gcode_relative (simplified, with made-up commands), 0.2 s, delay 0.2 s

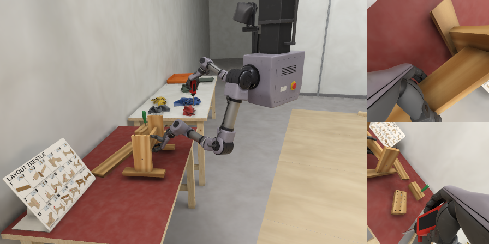R 740 -47 356, 16 -1 -99, 53 84 8, 31, tips -7 19 121, 22 61 123, 5 70 125, -13 77 122, -32 65 110. L 497 509 148, 72 69 -1, 1 0 100, 74, tips 14 -1 125, 24 -89 125, 5 -90 126, -15 -90 122, -37 -91 108. Base. Camera -802 1177 801, 76 -55 -34, -60 -80 -6

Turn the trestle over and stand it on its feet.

T1 G91 G1 X0.0 Y0.0 Z0.0 A0.0 B0.0 C0.0 S16.0
T2 G91 G1 X-1.2 Y0.9 Z-8.4 A-0.6 B0.1 C-0.9 S58.8
